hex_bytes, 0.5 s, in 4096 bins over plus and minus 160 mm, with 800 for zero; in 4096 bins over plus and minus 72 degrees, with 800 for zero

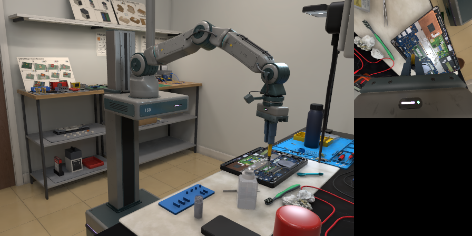R 322 274 884, 1 100 -1, -29 1 96, 10. Base. Camera 409, 1 23 97, 100 -2 0

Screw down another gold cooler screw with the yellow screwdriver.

7D47D27F57FE804193FFF800800800
